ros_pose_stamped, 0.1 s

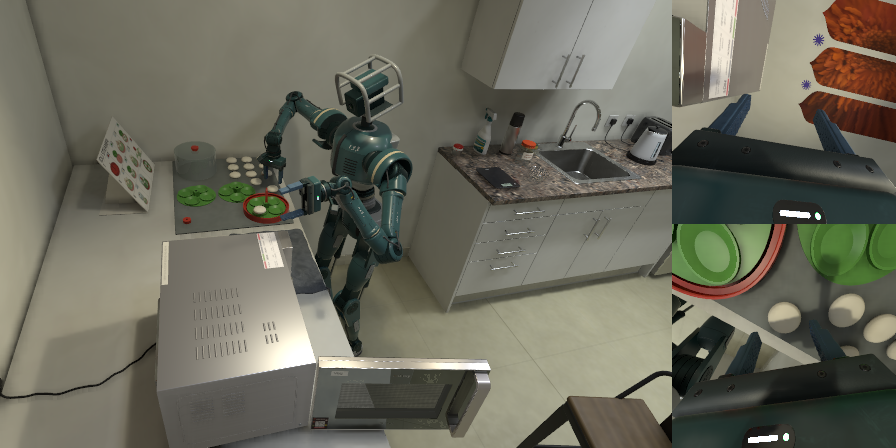R 251 -347 975, -1 1 -100, 51 -86 -1, 67. L 560 291 1309, 100 -2 -9, 9 -2 100, 88. Base. Camera 1120 1242 2056, -51 -63 -59, -82 56 11
right_pose: {position: {x: 0.2514, y: -0.3471, z: 0.9753}, orientation: {x: -0.964, y: -0.264, z: 0.002, w: 0.004}}
right_gripper: {position: 0.0675}
left_pose: {position: {x: 0.5599, y: 0.2912, z: 1.3086}, orientation: {x: 0.531, y: 0.513, z: 0.478, w: 0.476}}
left_gripper: {position: 0.0879}
base: {forward: 0.0000, left: 0.0000, turn_left: 0.000}

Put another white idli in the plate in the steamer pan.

right_pose: {position: {x: 0.2531, y: -0.3478, z: 0.9533}, orientation: {x: -0.964, y: -0.264, z: 0.002, w: 0.004}}
base: {forward: 0.0001, left: 0.0002, turn_left: 0.000}
